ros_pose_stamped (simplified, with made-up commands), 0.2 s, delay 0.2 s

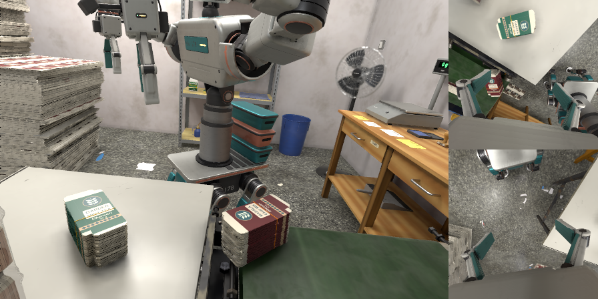R 495 2 286, 0 0 -100, 0 100 0, 144. L 512 494 294, -7 7 -100, -22 -97 -5, 144. Camera 674 1030 413, -52 -76 -38, -84 53 9
right_pose: {position: {x: 0.4949, y: 0.0017, z: 0.2857}, orientation: {x: 0.000, y: -1.000, z: 0.000, w: 0.000}}
right_gripper: {position: 0.1438}
left_pose: {position: {x: 0.5122, y: 0.4939, z: 0.2941}, orientation: {x: -0.993, y: 0.112, z: 0.040, w: 0.028}}
left_gripper: {position: 0.1440}

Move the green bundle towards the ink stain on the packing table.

right_pose: {position: {x: 0.4948, y: 0.0017, z: 0.2861}, orientation: {x: 0.000, y: -1.000, z: 0.000, w: 0.001}}
right_gripper: {position: 0.1440}
left_pose: {position: {x: 0.5681, y: 0.4914, z: 0.2493}, orientation: {x: -0.954, y: 0.277, z: 0.088, w: 0.076}}
